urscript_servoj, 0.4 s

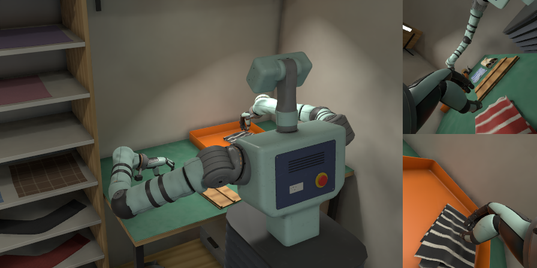R joints 68 52 -54 64 69 -57 48, 712 -309 78, 8 0 -100, 100 -2 8, 11, tips 13 27 104, 18 52 105, 4 49 105. L joints 36 57 -25 90 148 -82 -54, 478 206 91, 0 -48 -88, 0 88 -48, 30, tips 13 -18 105, 18 -60 106, 4 -60 105. Torso joints 195. Base. Camera -892 842 1013, 78 -44 -44, -49 -87 2
servoj([1.1932, 0.9037, -0.9353, 1.1142, 1.2034, -0.9926, 0.8371]) # right
rq_move(219) # right
set_thumb([0.013, 0.027, 0.104]) # right
set_index([0.018, 0.052, 0.105]) # right
set_middle([0.004, 0.049, 0.105]) # right
servoj([0.6332, 0.9963, -0.4349, 1.5738, 2.5763, -1.4383, -0.9374]) # left
rq_move(161) # left
set_thumb([0.013, -0.018, 0.105]) # left
set_index([0.018, -0.060, 0.106]) # left
set_middle([0.004, -0.060, 0.105]) # left
set_torso([0.195])
set_base([0.000, 0.000, 0.0000])

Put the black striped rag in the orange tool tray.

servoj([1.1900, 0.9250, -0.9426, 1.1537, 1.3270, -1.1294, 0.8536]) # right
rq_move(255) # right
set_thumb([0.013, 0.036, 0.102]) # right
set_index([0.018, 0.046, 0.104]) # right
set_middle([0.004, 0.045, 0.104]) # right
set_middle([0.004, -0.061, 0.106]) # left
set_base([0.000, 0.000, -0.0001])
